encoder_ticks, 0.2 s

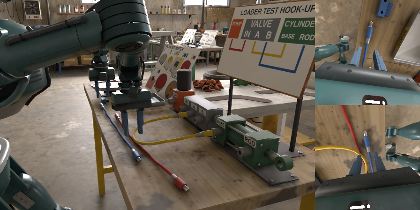R joints 110 30 -116 115 98 -74 165, 387 -112 77, 1 -9 -100, -100 -9 0, 34. L joints 71 77 -73 122 82 -94 135, 363 349 77, 0 8 -100, 100 1 1, 34. Torso joints 388. Base. Camera 210 -836 390, 32 90 -30, 94 -33 -1
3296,2387,731,3356,3165,1209,3925,34,2860,2930,1215,3440,2986,980,3581,34,388,0,0,2048

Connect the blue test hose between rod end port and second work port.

3292,2387,732,3359,3171,1212,3957,34,2854,2950,1215,3440,2991,987,3591,34,388,0,0,2048
